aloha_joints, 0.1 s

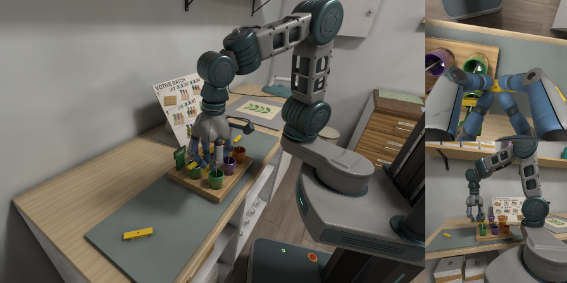R joints 38 -76 7 111 0 62 5, 457 111 159, 1 1 -100, 83 56 1, 19, tips 0 -19 155, 18 0 156, 0 19 155, -18 0 156. Torso joints 573. Camera 357 580 520, 17 -84 -52, -97 -23 5
[0.656, -1.329, 0.117, 1.932, -0.003, 1.084, 0.085, 0.12, 0.000, -0.019, 0.155, 0.018, 0.000, 0.156, 0.000, 0.019, 0.155, -0.018, 0.000, 0.156, 0.573]

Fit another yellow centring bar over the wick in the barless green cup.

[0.713, -1.334, 0.060, 2.007, 0.008, 1.077, 0.144, 0.02, 0.000, -0.014, 0.153, 0.007, 0.000, 0.150, 0.000, 0.011, 0.151, -0.007, 0.000, 0.151, 0.573]
